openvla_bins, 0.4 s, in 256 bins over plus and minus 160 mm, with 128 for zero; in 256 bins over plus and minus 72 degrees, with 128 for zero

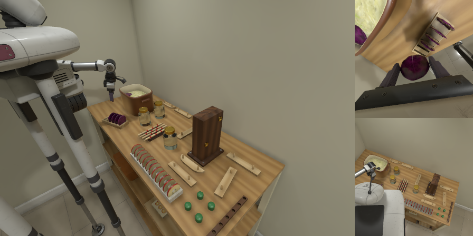R -459 -155 1156, -20 76 62, 23 65 -72, 75. Base. Camera 1456, -4 -85 -53

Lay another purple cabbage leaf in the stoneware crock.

164 94 142 130 90 86 168 128 128 128
